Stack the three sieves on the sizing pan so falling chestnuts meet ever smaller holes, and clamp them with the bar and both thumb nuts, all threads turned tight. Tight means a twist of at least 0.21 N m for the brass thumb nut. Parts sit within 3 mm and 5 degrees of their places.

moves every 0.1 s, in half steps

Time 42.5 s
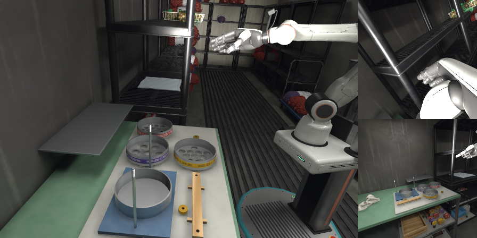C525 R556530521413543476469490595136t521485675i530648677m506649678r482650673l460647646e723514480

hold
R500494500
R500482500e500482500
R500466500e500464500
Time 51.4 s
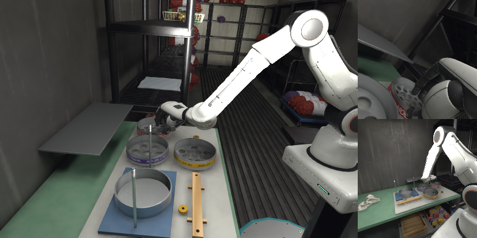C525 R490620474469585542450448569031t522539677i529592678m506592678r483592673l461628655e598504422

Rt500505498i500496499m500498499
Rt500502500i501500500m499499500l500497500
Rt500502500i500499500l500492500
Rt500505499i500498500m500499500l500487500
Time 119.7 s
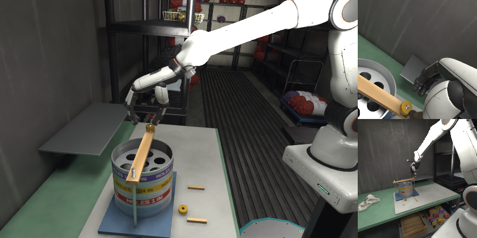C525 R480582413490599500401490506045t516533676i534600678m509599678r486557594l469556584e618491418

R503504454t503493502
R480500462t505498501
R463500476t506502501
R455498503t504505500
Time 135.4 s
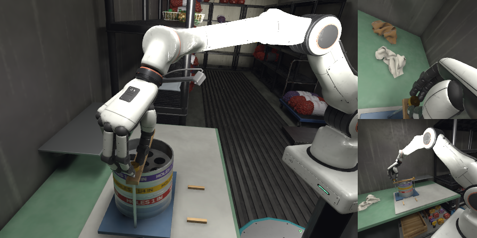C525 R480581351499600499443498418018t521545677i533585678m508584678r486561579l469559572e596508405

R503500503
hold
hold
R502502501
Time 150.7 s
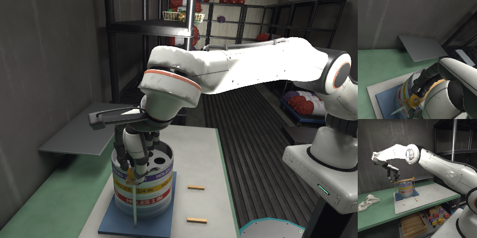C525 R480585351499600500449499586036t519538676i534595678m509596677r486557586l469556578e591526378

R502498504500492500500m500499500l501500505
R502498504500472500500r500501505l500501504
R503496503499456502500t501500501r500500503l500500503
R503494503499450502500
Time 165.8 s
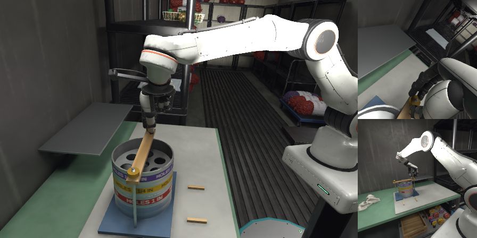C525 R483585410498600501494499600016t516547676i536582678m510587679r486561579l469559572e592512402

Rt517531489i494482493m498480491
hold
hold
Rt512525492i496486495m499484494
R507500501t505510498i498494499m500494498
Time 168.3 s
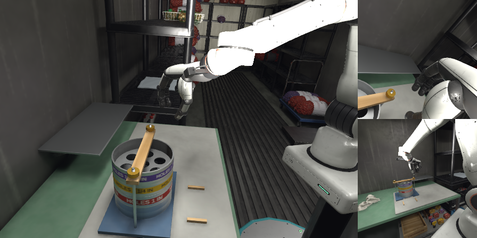C525 R503569411480596521436471571051t521530677i533603678m509602678r486557594l470556584e630487409

R549486505512452513500m500502500
R550486506509452514500t500497500i500503500m500503500
R552486508508452515500i500501500
R549486508507452517500t500497500i500502500m500503500
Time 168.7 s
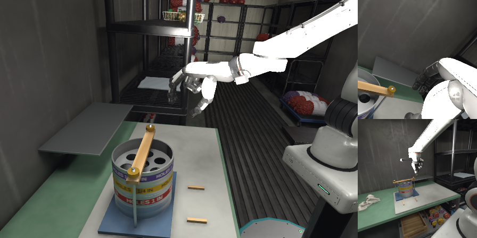C525 R512566411462591518419458541057t521528677i533605678m509606678r486557594l470556584e654482417

R547488507505454515500
R533494505502470510500m500501500
hold
hold
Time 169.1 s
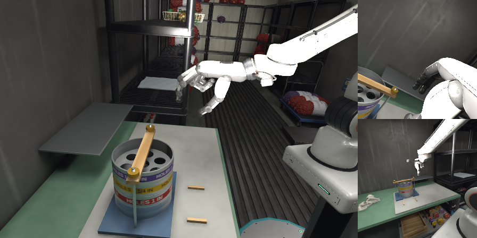C525 R517564411454588513416452524060t521526677i533607678m509607678r486557594l470556584e668483421

hold
hold
R502498501500500500500
hold
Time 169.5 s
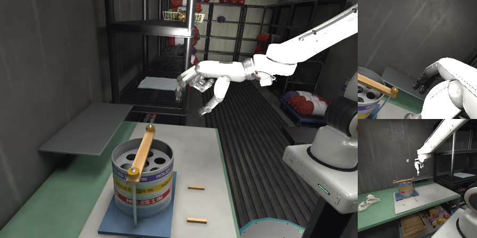C525 R517564411454588513415453525060t521526677i533607678m509607678r486557594l470556584e668483421

hold
hold
hold
hold
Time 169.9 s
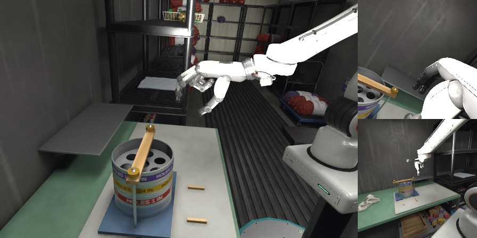C525 R517564412454588513415453525060t521526677i533607678m509607678r486557594l470556584e668483421

hold
hold
hold
hold
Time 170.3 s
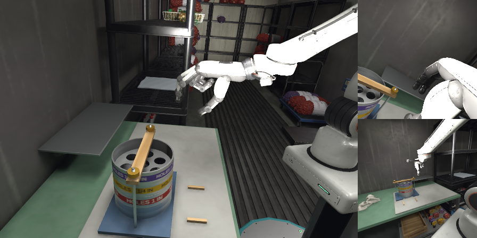C525 R517564412454588513415453525060t521526677i533607678m509607678r486557594l470556584e668483421

done
